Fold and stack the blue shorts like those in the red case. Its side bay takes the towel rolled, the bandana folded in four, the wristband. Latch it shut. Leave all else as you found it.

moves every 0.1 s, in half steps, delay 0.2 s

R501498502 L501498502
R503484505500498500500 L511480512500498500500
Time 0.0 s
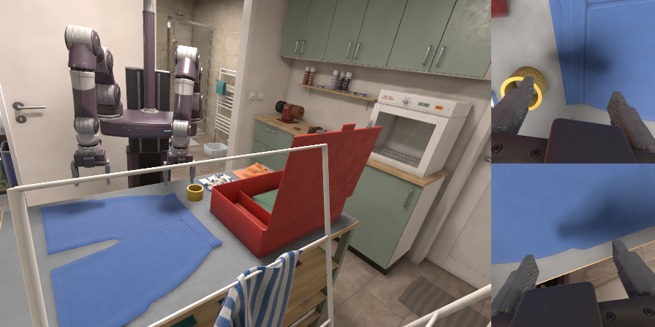C521 R368626467500600501408500460094e365500480 L447622482500600499408500462094e444502513

R509462509500494500500 L526452529500494500500
R513446513500492500500 L538432544500490500500
R516442514500492500500 L542426548500490500500
R515442512501492502500 L541426546500490500500
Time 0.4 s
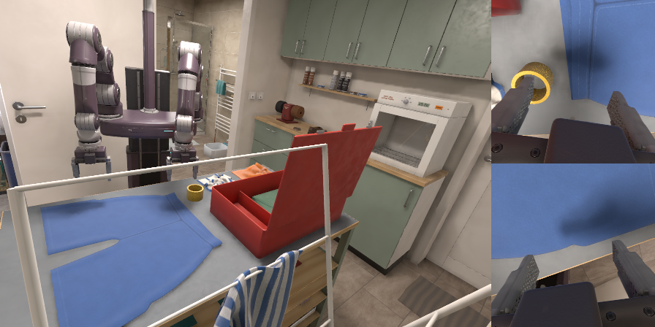C521 R370621467500600501409500458094e365497483 L451616485500600499409500459094e445498517

R513444509501492502500 L540428545503490501500
R513446509502492499500 L540428545503490501500
R514446511502492499500 L540426545502490499500
R513444512501492502500 L540426545502490499500
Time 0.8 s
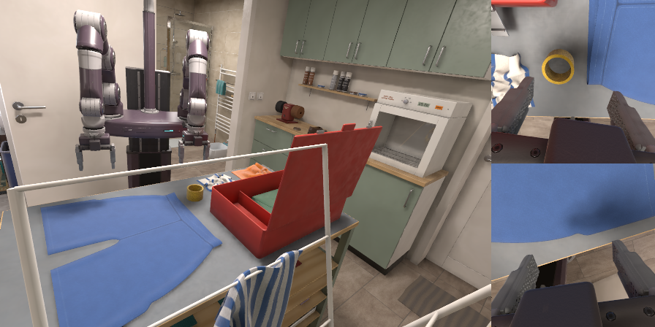C521 R373609470499600501412499452094e365487493 L460600495499600499412499452094e449486531

R513442512501492502500 L541426546502490499500
R513444512502492499500 L550438546502492499500
R513446512502492499500 L563454545502492499500
R513444509500492500500 L571464543502492499500
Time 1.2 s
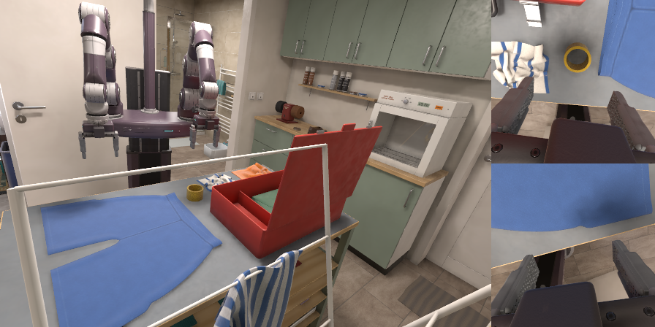C521 R376597472499600501415499447094e363480503 L469585504500600499416499446094e449478546

R514444511501492502500 L573468544502492499500
R514446511503492501500 L573466544502492499500
R514444511502492499500 L573466544502492499500
R513444512500492500500 L572466545502494499500
